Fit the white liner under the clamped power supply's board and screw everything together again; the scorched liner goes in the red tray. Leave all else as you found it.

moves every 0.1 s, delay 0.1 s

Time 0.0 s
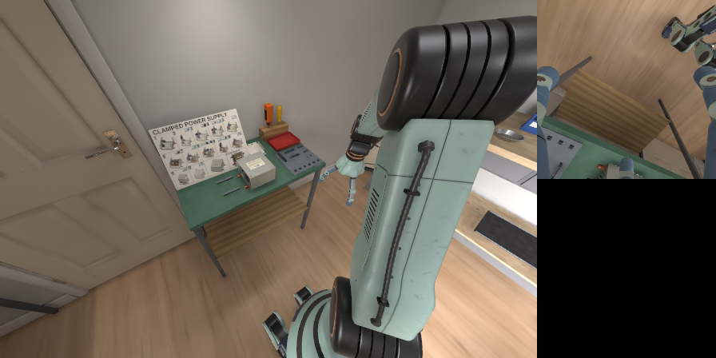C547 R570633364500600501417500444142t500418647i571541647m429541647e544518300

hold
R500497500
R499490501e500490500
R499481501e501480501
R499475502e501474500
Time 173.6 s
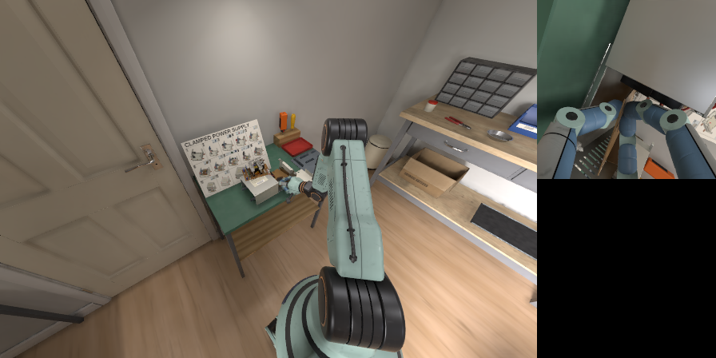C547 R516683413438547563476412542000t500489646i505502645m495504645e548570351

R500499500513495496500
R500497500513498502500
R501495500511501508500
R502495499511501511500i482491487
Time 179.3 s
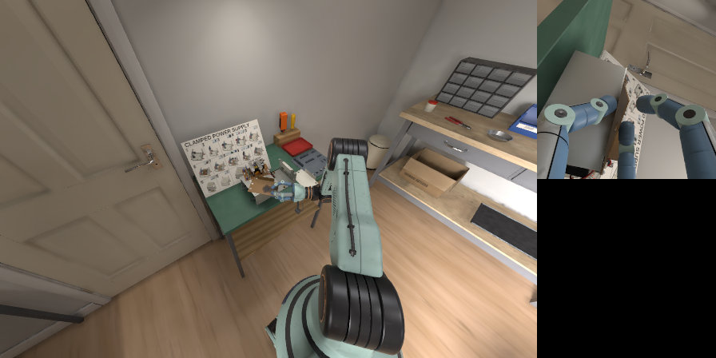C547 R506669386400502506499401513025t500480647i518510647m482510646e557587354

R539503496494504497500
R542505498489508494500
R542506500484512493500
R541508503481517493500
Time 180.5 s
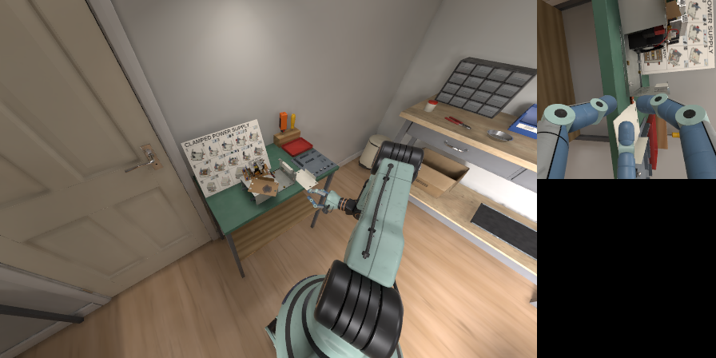C547 R555683394425525561529428564025t500480647i518510647m482510646e585583342

R528519519493523514500
R524518520495521514500
R511513522497514510500
R498506523499507505500
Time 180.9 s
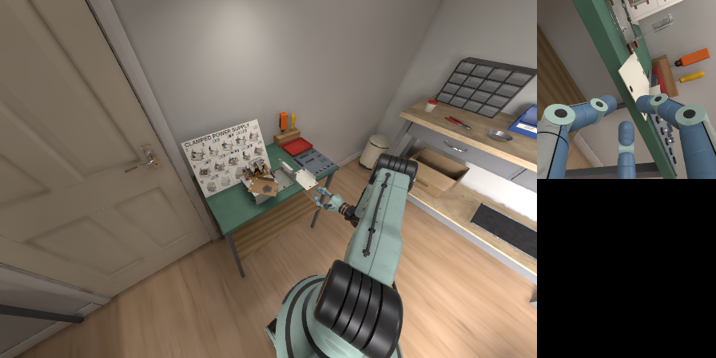C547 R567691403443518580561444556025t500480647i518510647m482510646e588594342

R494502515
R497501505
hold
hold
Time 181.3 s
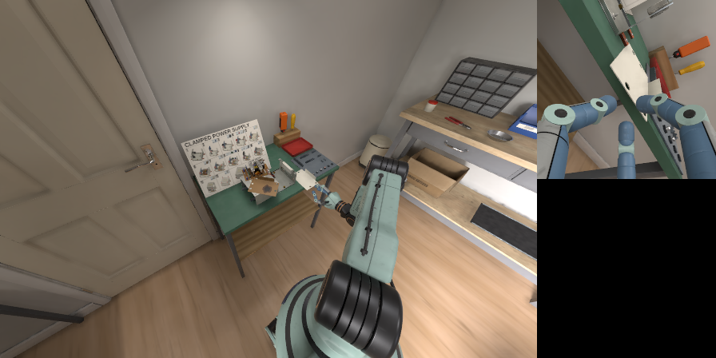C547 R566692408445517582565446554025t500480647i518510647m482510646e585597344

R493500506501500499500
R486500511
R485500514
R489499514500500499500
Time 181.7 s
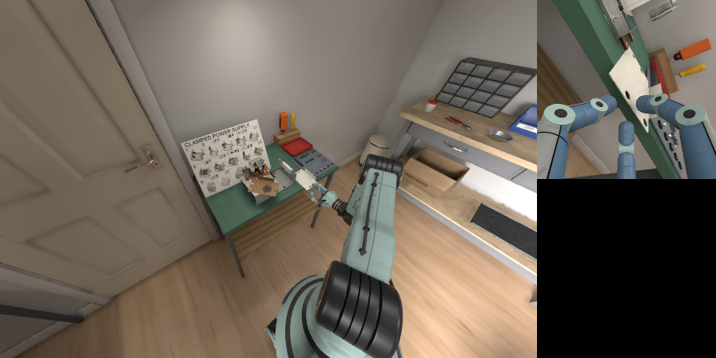C547 R562692411446517582564445554025t500480647i518510647m482510646e583597345

R494500509
R498500503
hold
hold
Rt500506500i495497500m504498500
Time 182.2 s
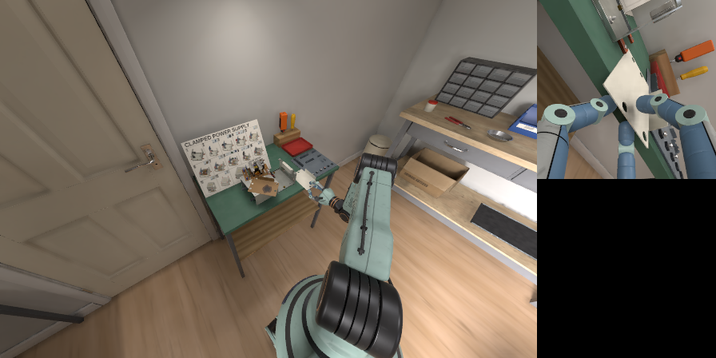C547 R560692415446517582564445554025t500480647i518510647m482510646e579598347

hold
Rt500506499m504498500
Rt500506499i495497499m504498500
Rt500505500i495497500m504498500
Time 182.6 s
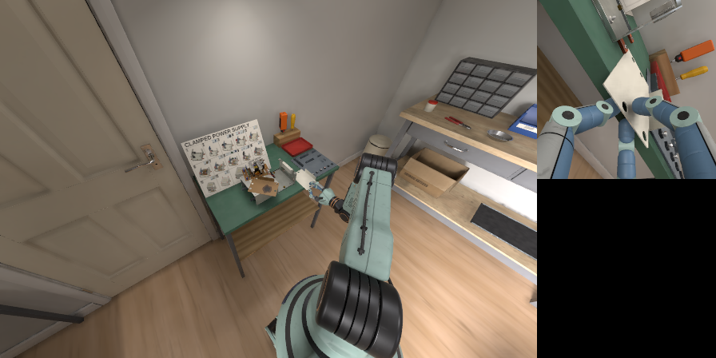C547 R560692415446517582564445554014t500486647i513507647m486508646e579597347

Rt500504500i495497500m504498500
Rt500504500i499500500m504497500
Rt500505500i501501499m504497500
Rt500499500m504497500
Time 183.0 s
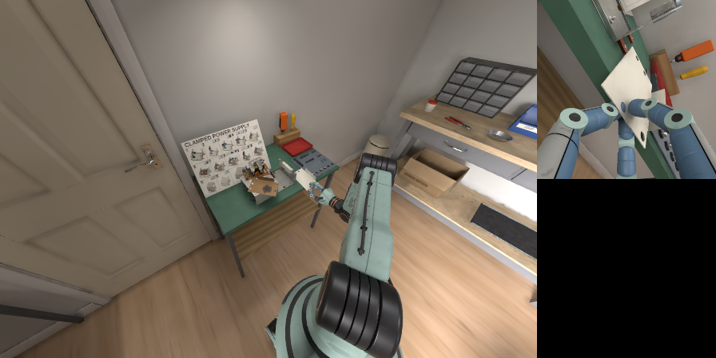C547 R560692415446517582564445554005t500491647i510506647m490505647e579597347

Rt500498500m505498500
Rt500501499i499499499m502499499
Rt500508497i493496496m507497495
Rt500513495i487492493m512493492
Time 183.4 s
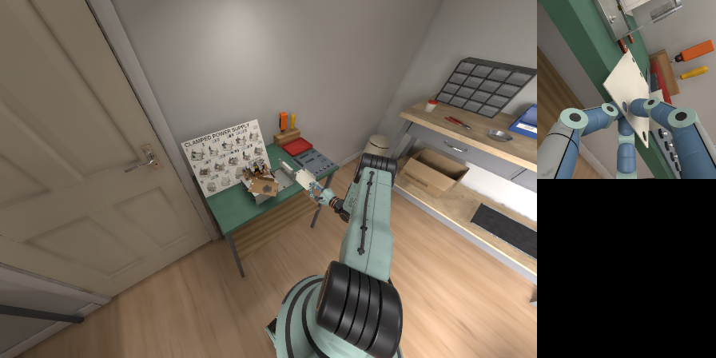C547 R560692415446517582564445554003t500491646i511507646m494504647e579597347

Rt500514493i484491490m515491489
Rt500510495i488492493m512492492
Rt500510494
hold
R500499500
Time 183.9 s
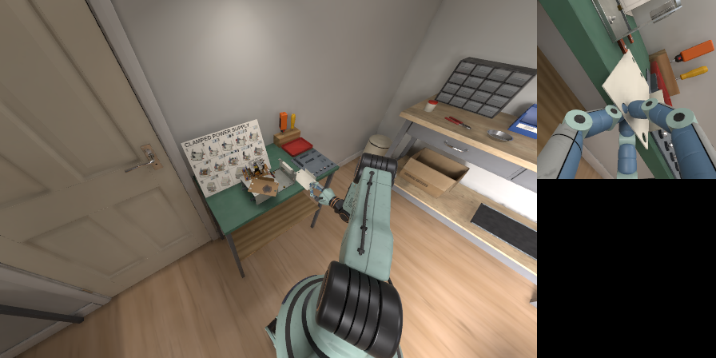C547 R560692415446517582564445554000t500495646i509505645m494504646e579597347

R501492499501500502500
R501485498502500504500
R503479493502500505500t500508496i491494495m510493494
R504476487502500506500
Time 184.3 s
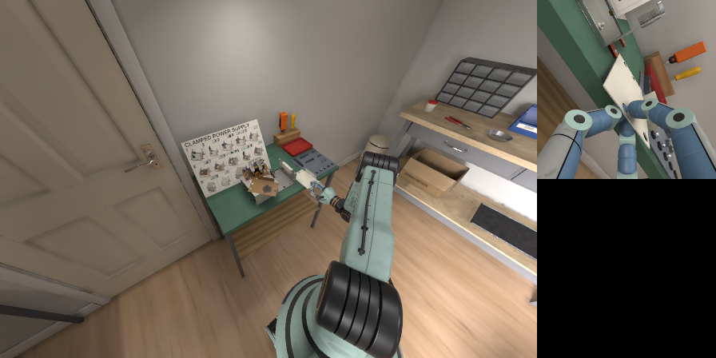C547 R560688414445514583566446553000t500495646i509505645m494504646e580596347

R505477485502499506500i490494494
R506481485502499505500t500509495i488493493m511492492
R503490491502499503500t500511494i487492492m513491491
R501497497t500510495i489493493m511492492
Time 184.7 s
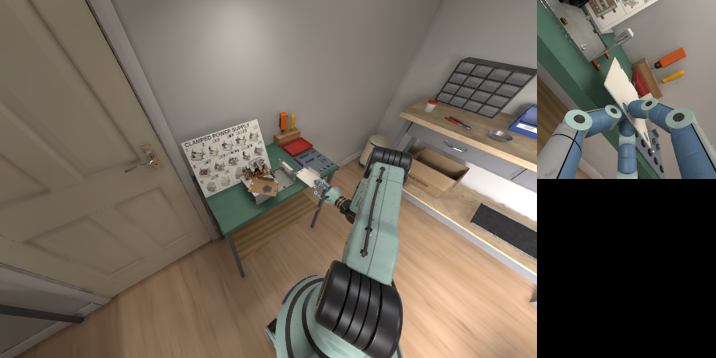C547 R562678408444508583569450552000t500494646i509505646m495504646e583589344

Rt500508495i490494494m510493493
hold
R501500498
R509499487499499501500
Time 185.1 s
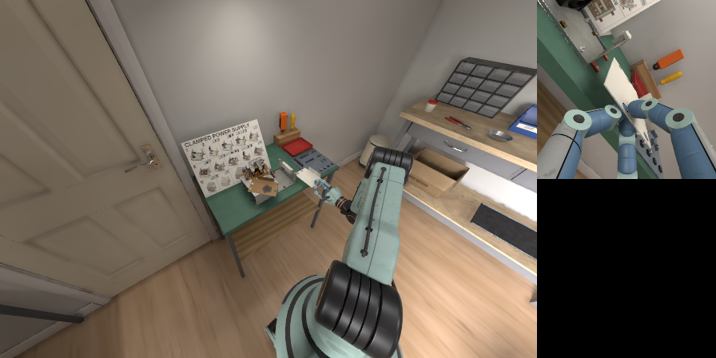C547 R563678407444507582569450552000t500494646i509505646m495504646e584589344

R514499475498497501500
R504500466497497503500
R487501462497499506500t500510495i489493493m511493492
R471503465497501507500t500511494i487492492m513492491
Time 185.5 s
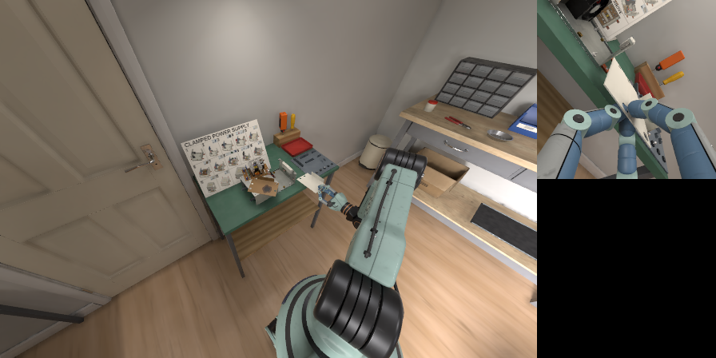C547 R564678396441508581570454555000t500494646i509505646m495504646e589588340

R462504471497501507500t500512493i486492491m514491490
R459505482497501508500t500510495i488493493m512492492
R459507494497501509500t500509495i490494494m510493493
R463510514498501507500t500508496m510493494
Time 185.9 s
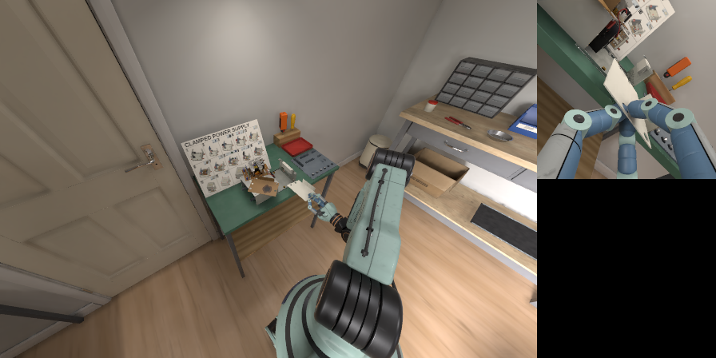C547 R548680385443505582576465555000t500495646i509505646m495504646e585590343

R470511531499500504500
R477508532499500502500t500509495m510493493
R483504525t500510494i488493492m512492491
R491502514t500512493i486492491m514491490
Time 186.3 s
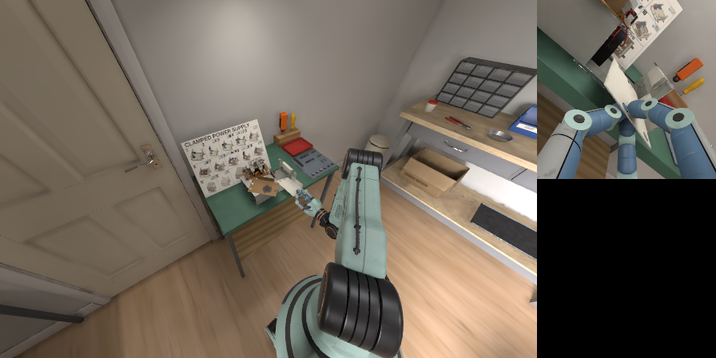C547 R536684396442503582578471556000t500494646i509505646m494504646e570596351

R497501505
R500500501t500510495i488493493m512492492
Rt500508496i491494495m509493494
hold
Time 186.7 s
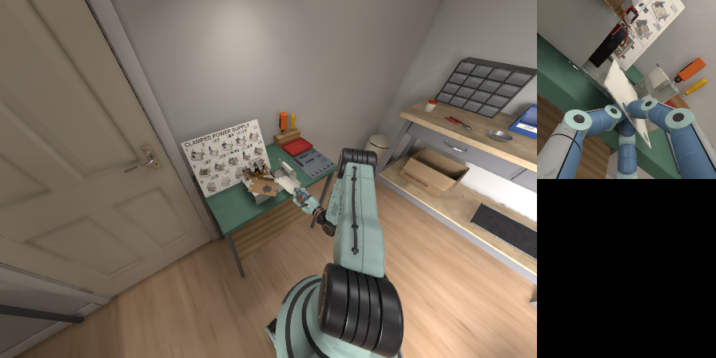C547 R534684399443503582578471556000t500495646i509505646m495504646e566596352

Ri490494494
R499500501501500497500
R496501503504500492500
R493501507506499487500
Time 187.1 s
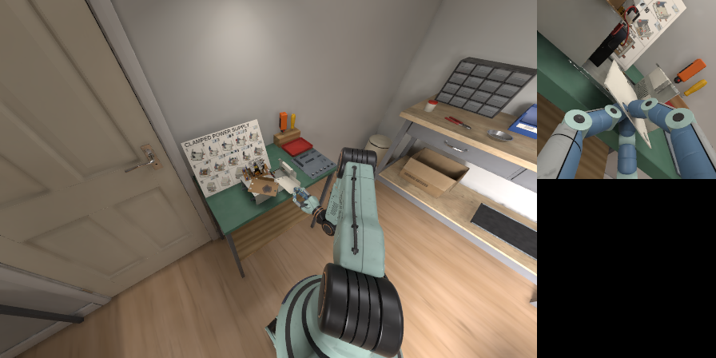C547 R534684400443504582577467555000t500494646i509505646m494504646e566595352

R491499510506499485500
R488496515505499487500
R484494521503499490500
R483494525501500494500
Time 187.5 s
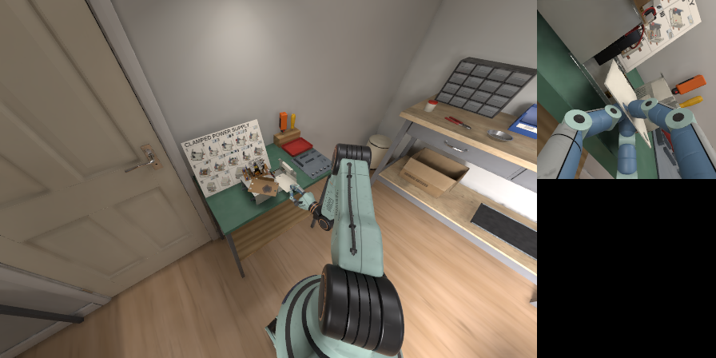C547 R529684405443509582568449553000t500494646i509505646m494504646e561592354

R483496524499500499500t500509495m511493493
R488498517t500510494i488493492m512492492
R495498508t500508496i490494494m510493494
hold
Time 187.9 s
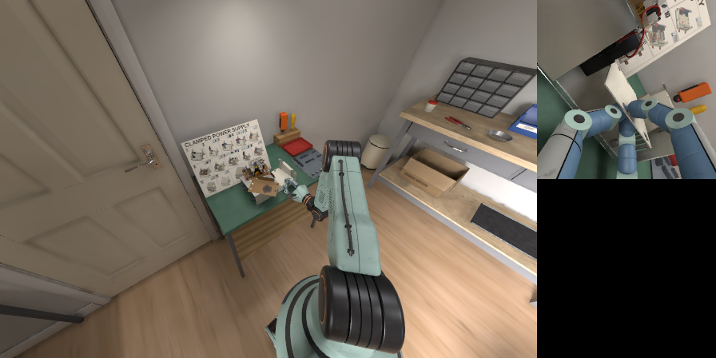C547 R523682414443510581566447553000t500495646i509505646m495504646e553590355

hold
hold
hold
R499502499499501501500
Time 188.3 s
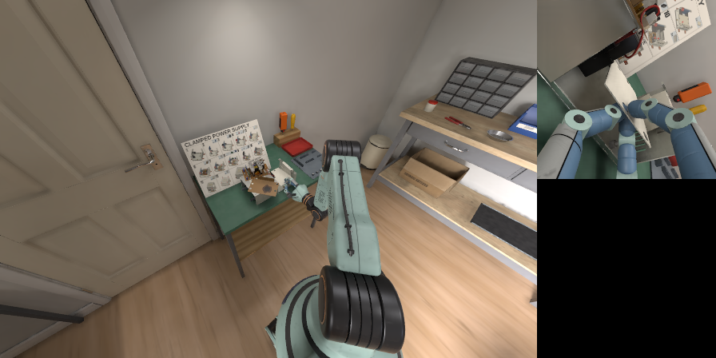C547 R523682414443510581566447553000t500494646i509505646m494504646e553589355

R497505498498502501500
R497505498495502499500
R498503500493501498500
R499503501493500498500
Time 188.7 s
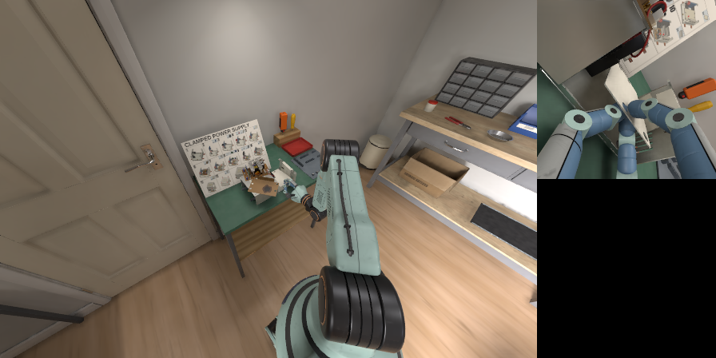C547 R522683413445515582567450554000t500494646i509505646m494504646e551589355

R499504501494500499500
R499502502
hold
R500500502500500499500
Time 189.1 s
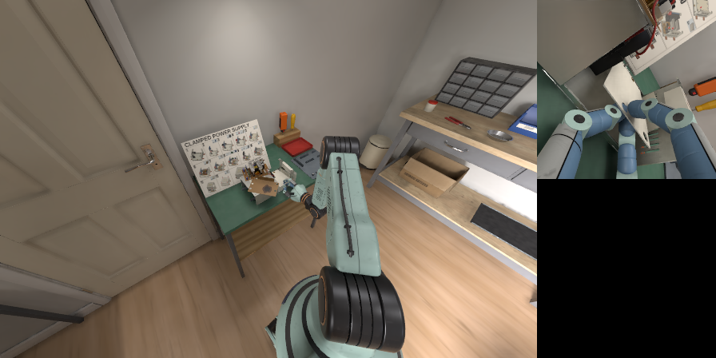C547 R522685414445521581567453558000t500494646i509505646m494504646e551586355

R500500503
R499500503
R499500502
R499500502t500510494i489493493m511493492
R499500503t500511494i487492492m513492491
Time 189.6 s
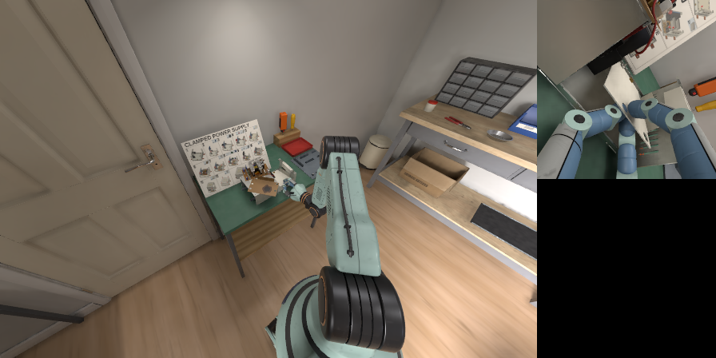C547 R522685415445521581567452557000t500494646i509505646m494504646e550586355

Rt500512493i486492491m514491490
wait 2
R498500501495500497500t500510494i488493492m512492491
R498500499491500494500t500501497i495497496m504497496
R498500498493500495500t500492500i503502500m494502500
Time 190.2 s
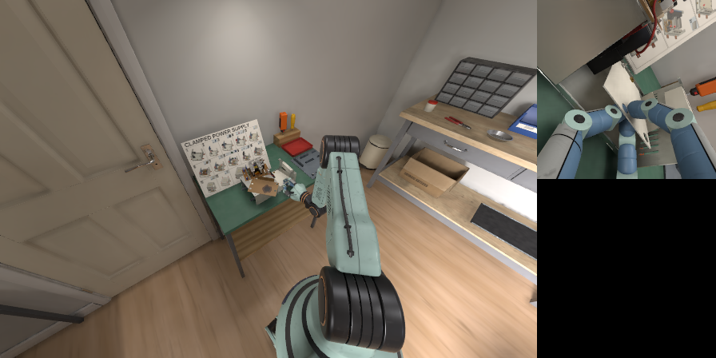C547 R522685415446524580566453559000t500495646i508505645m495504646e550584355

R497501498t500489501i506503501m491504501
R498500498i507504502m492505502
R498500498i505503502
R500500497i502501501m496502501
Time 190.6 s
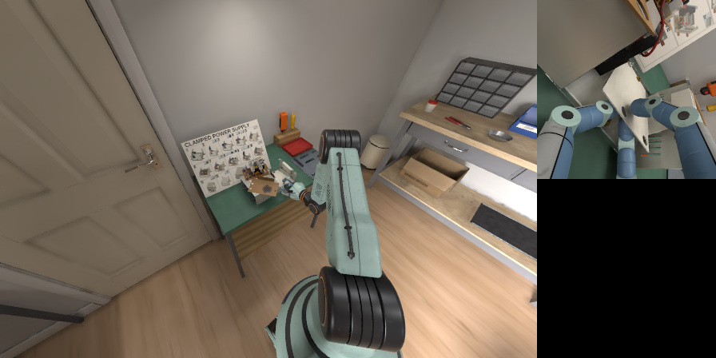C547 R521685414447532579564454562013t500485646i513508646m488507646e548579354

R502500495
R504500493m496500501
R505500493
R504500496
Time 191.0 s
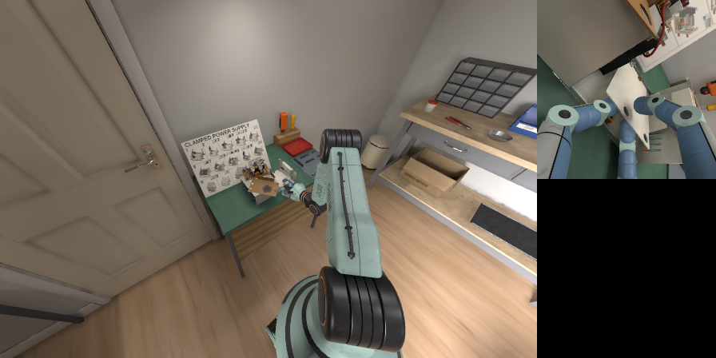C547 R522685412447532579564454562018t500483646i515509647m485509647e549579354

Rm501500500
hold
hold
R500500499
R500500498
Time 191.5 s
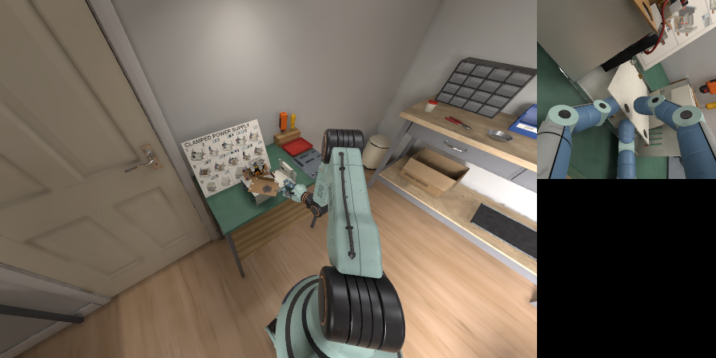C547 R523685411447532579564454562019t500483647i515509647m485509647e550579353

R502500496
R503500495
R503500495
R503500495
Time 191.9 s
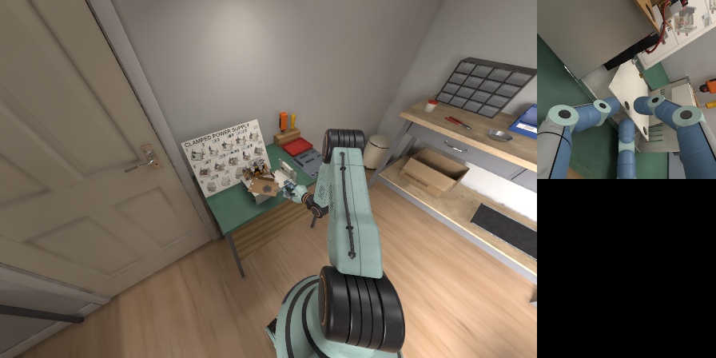C547 R523685409447532579564454562019t500483647i515509647m485509647e551579353

R503500495
R504500495
R505499494
R505498493
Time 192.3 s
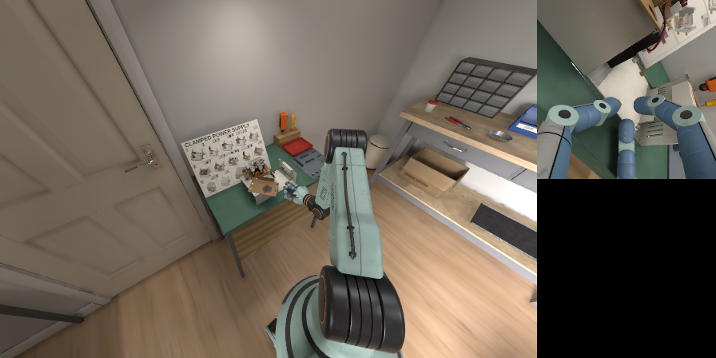C547 R525685407447532579564454562019t500483647i515509647m485509647e552579353

R503498496
hold
hold
R506491493498501499500t500494500i505503500m495503500
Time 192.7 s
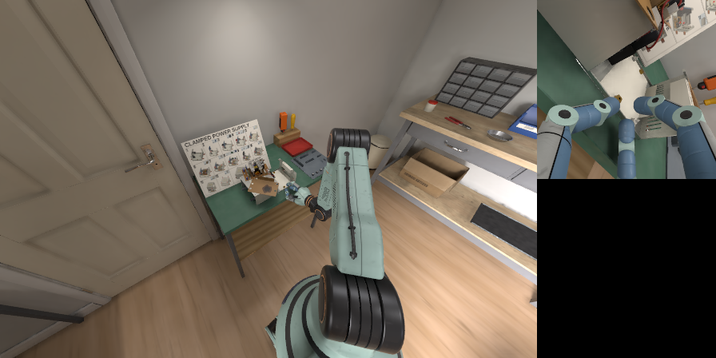C547 R526684405447532579564454562019t500483647i515509647m485509647e554578353

R511480488496502496500t500491500i507504500m493504500
R509469497491505490500i507504500
R503460509485509484500
R496453515483512482500
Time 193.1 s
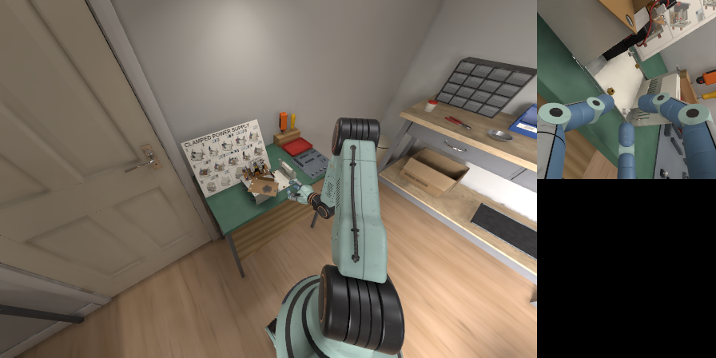C547 R529677403453541578563454562032t500476647i521512647m479512647e553565348

R490450517482514483500
R478449518480517487500
R469449517480518491500
R471464511484514496500
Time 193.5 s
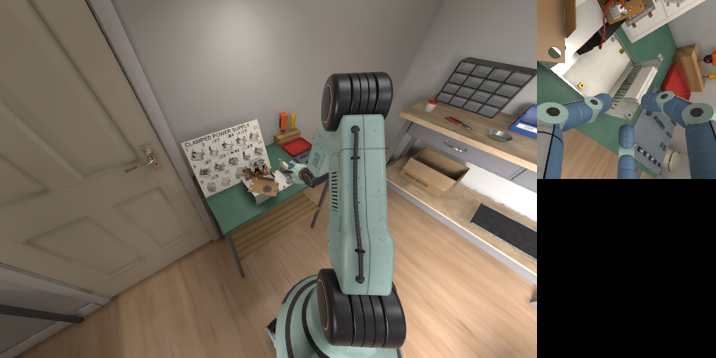C547 R526657410481569570565456562036t500474647i523513647m478513647e535535330

R481483506490508500500
R486492505493505501500
R490492505495505500500
R492491506496505500500
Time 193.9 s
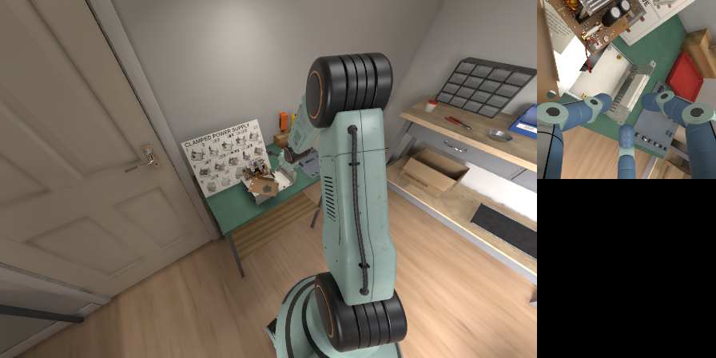C547 R517647413492581559573465558036t500474647i523513647m478513647e527529322

R489492505495505501500
R487494504494504502500
R485494505492505502500
R474494511486509505500
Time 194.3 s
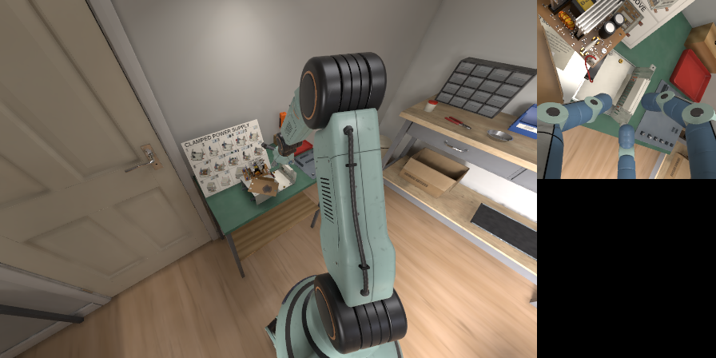C547 R513644415495585553578470555036t500474647i523513647m478513647e524529321

R463495516480513508500
R458498518477513510500
R460502517478511510500
R468503513482508510500
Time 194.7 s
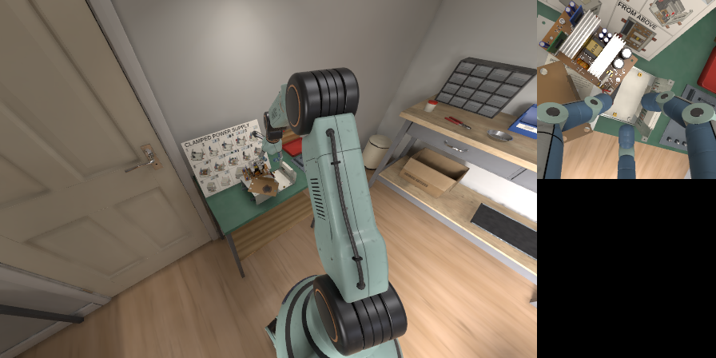C547 R498642420493595529588493546036t500474647i523513647m478513647e519537329

R477502509487505509500
R488501505493502505500
hold
hold
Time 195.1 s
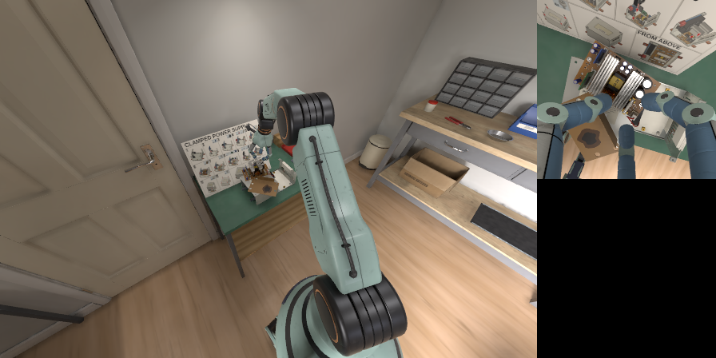C547 R488643424483598510592511538036t500474647i523513647m478513647e517550339

hold
hold
R500502500
R501513501
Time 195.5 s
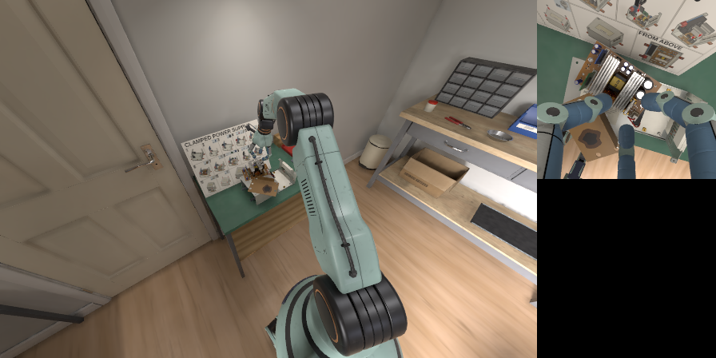C547 R487643424483598510592512538036t500474647i523513647m478513647e517550339

R501525501500501501500
R501529501
R501527501
R501520500
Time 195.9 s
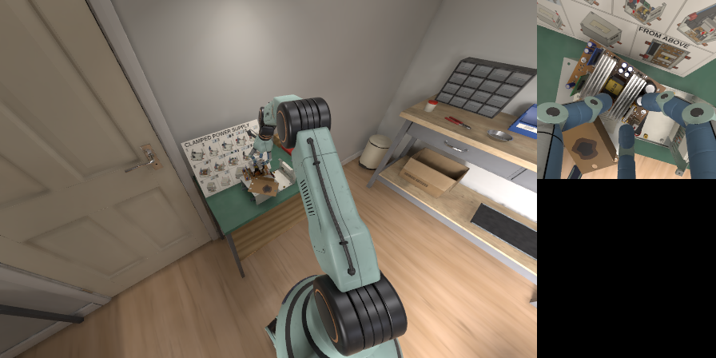C547 R488652424482598510592513538036t500474647i523513647m478513647e517554341

R501513500
R501507500
hold
hold
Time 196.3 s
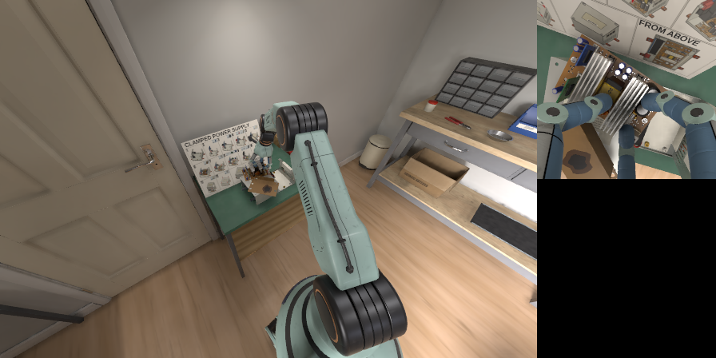C547 R488658424482598510592513537036t500474647i523513647m478513647e516557343

R500500500
Rt500505500i495497500m505497500
hold
Rt500505500m505497500
Rt500499500i495497500m505497500
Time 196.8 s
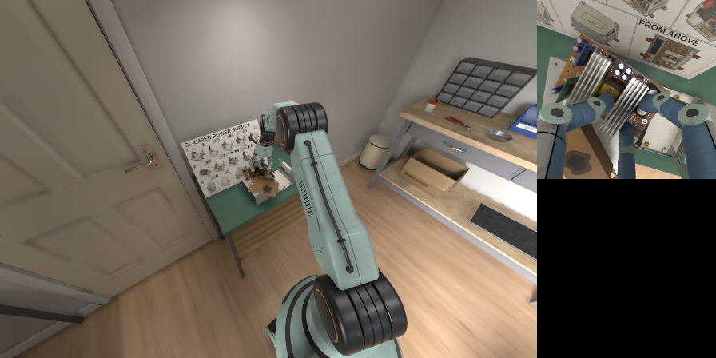C547 R488658425482598510592513538028t500477647i519511647m482511647e516557343

Rt500499500i495497500m505497500
Ri499500499m503498499
Rt500514494i485492491m514491491
Rt500525487i472484480m527484480
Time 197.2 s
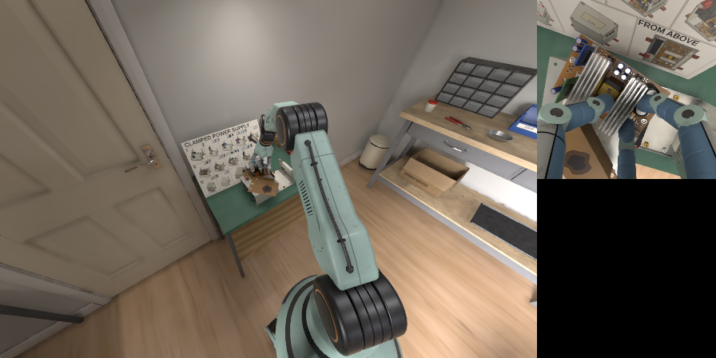C547 R488658425482598511592513538024t500476647i518510647m486509647e516557343

Rt500529484i470482477m529483476
Rt500524488i485486489m515486488
Ri489486491m512486490
Ri484487487m511485490
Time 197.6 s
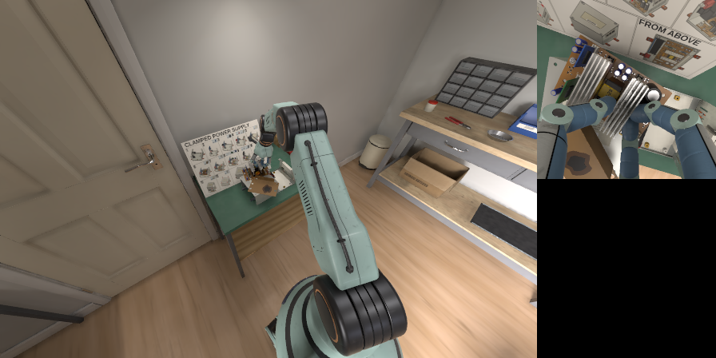C547 R488658424482598510592513537011t500480646i507508642m495507642e516557343

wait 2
Ri485486487m510484490
R500498500
Ri484485486m509483490
hold
Rm509483491
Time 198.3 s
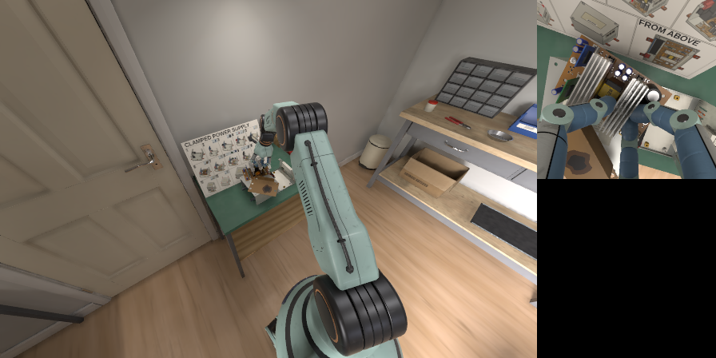C547 R488658424482598510592513538010t500480646i506508642m494507643e516557343

hold
Rt500524487i485485486m508482491
R501494499500501500500
R503486499500502500500
R508483499500507500500m507482492
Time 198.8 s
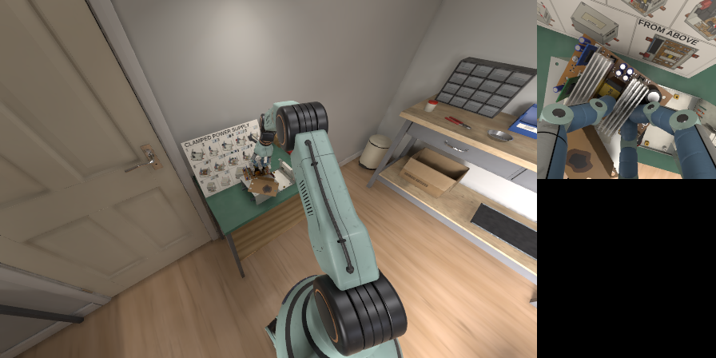C547 R489657424483598510592512537010t500479646i506508642m494506643e516556342

R515489498499516501500t500526485i484484484m509481490
R519494497499522501500t500529482i481482480m512480487
R521497496499524501500t500532480i479481477m516478484
R521497496499524501500t500533479i478480476m517477483
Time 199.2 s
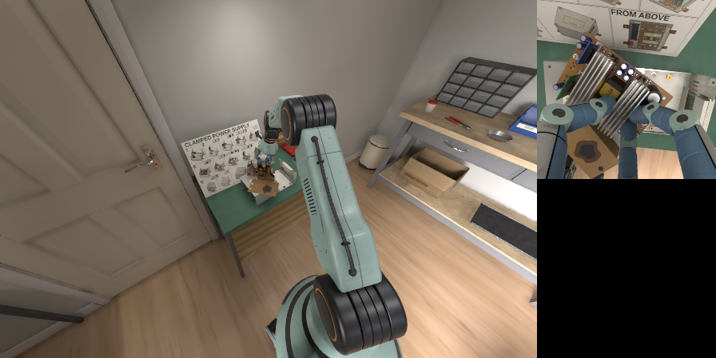C547 R495653423485598514598514512010t500479646i505508642m493506643e519551340

R522498496499523501500t500532479m516477483
R522498496500523501500t500531480
R522498497500524501500
R521498497500524501500m515477484
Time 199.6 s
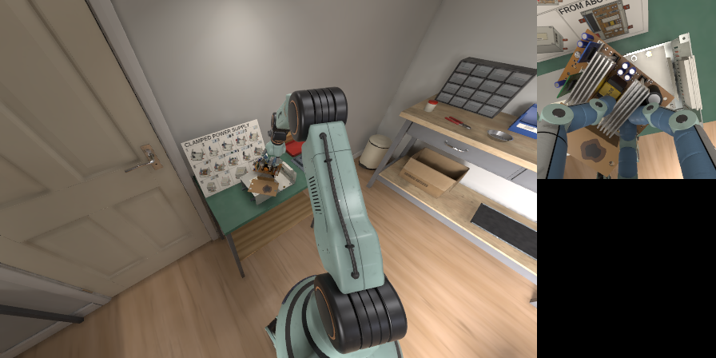C547 R505652422489598518596516476010t500479646i504508642m493506643e522547338

R519500497500523501500
R517500498501523501500
R517500499501524500500i480480477m515478485
R515500499500522500500
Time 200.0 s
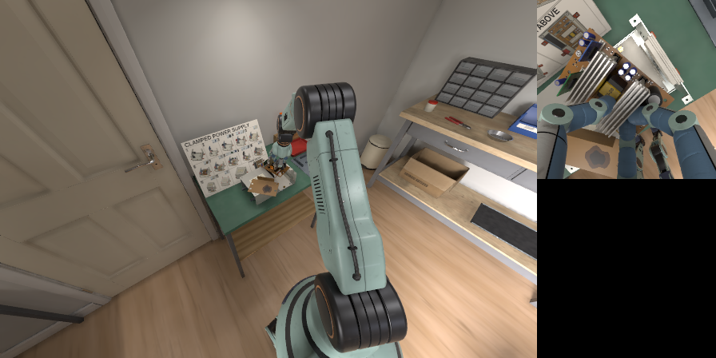C547 R513653421494597522581517444010t500479646i504508641m493505643e525544336

R513500499500519500500m514478486
R509500500501514500500
R504499500
hold
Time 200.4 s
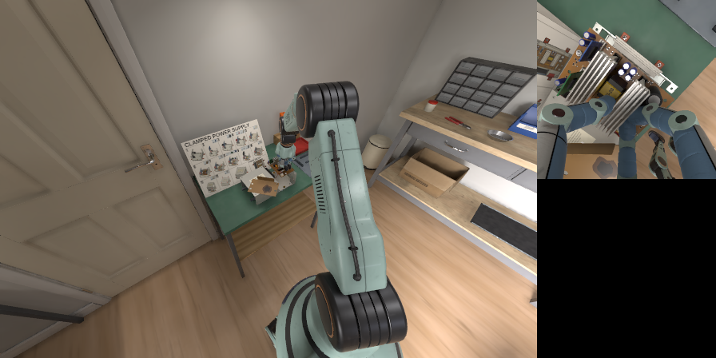C547 R518653421499597523565518426010t500479646i504508641m493505643e526543336

Rt500532479i481479477m513478486
hold
Rm512477487
hold
R500500499
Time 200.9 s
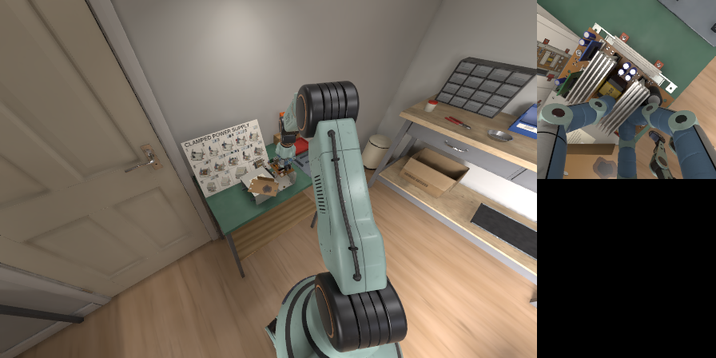C547 R518653421500597523565518426010t500479646i504507641m492505643e526543336

hold
hold
hold
R501507500499497506500t500533479i482478477m512479487
